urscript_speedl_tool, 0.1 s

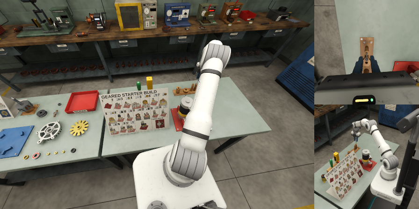R 343 636 748, 0 100 1, 25 1 -97, 22. Base. Head -15 53. Camera 782, 0 80 60, 100 0 0

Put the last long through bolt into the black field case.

speedl(in_tool([0.000, 0.000, 0.000, 0.00, 0.00, 0.00]), a=5)
rq_move(255)
set_base([0.000, 0.000, 0.00])
set_head([0.00, 0.00])
